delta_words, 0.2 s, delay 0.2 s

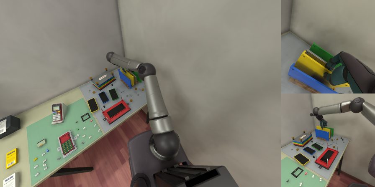R -137 600 721, 0 100 0, 77 0 63, 0, tips 15 39 123, 23 54 125, 7 54 125, -10 40 60, -20 39 55. Base. Camera 1599, 0 80 60, 100 0 0

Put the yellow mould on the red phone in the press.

R right 7 up 122 near 13 tipaway 1 ccw 1 close 1t502515494i499493497m499493496r500500497l500501497 B500500500
